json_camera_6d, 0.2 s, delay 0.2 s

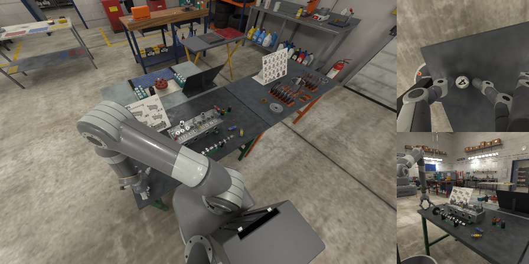R -338 367 873, 0 58 82, -29 -78 55, 42, tips 0 -34 175, 30 122 159, 0 32 178, -30 124 157. Base. Head -26 55. Camera 959, 0 -58 -82
{"arm": {"position": [-0.338, 0.367, 0.873], "rotation": [-0.956, 0.242, -0.165, -0.293, -0.780, 0.552], "gripper": 0.042, "thumb": [0.000, -0.034, 0.175], "index": [0.030, 0.122, 0.159], "middle": [0.000, 0.032, 0.178], "ring": [-0.030, 0.124, 0.157]}, "base": [0.000, 0.000, 0.000], "head": [-0.459, 0.957]}

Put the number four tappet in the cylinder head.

{"arm": {"position": [-0.338, 0.368, 0.873], "rotation": [-0.956, 0.241, -0.167, -0.294, -0.782, 0.550], "gripper": 0.030, "thumb": [0.000, -0.029, 0.176], "index": [0.030, 0.124, 0.157], "middle": [0.000, 0.027, 0.178], "ring": [-0.030, 0.124, 0.157]}, "base": [0.000, 0.000, 0.000], "head": [-0.457, 0.958]}
